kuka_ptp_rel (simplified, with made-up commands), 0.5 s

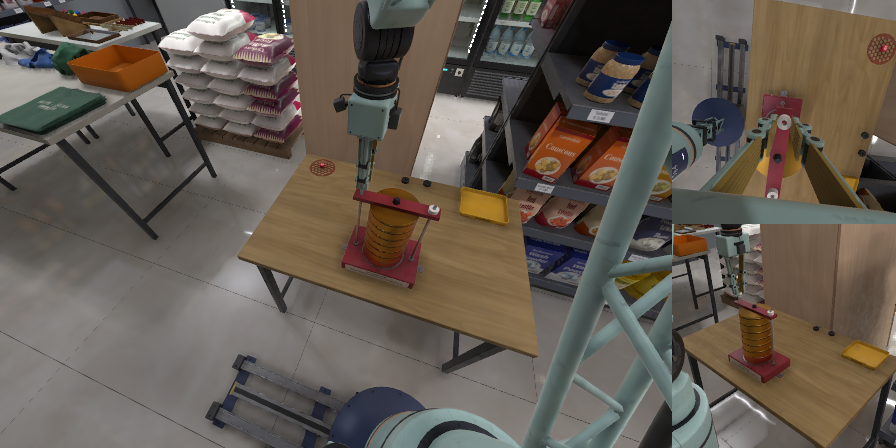R joints -32 23 115 0 41 -58, 581 340 380, 2 1 -100, 100 0 2, 27. Torso joints 166. Base. Camera 51 235 854, 58 21 -79, 34 -94 0

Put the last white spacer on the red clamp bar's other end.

PTP_REL {A1 -0.03, A2 0.13, A3 0.45, A4 -0.01, A5 -0.59, A6 0.04}
GRIP(24.0)
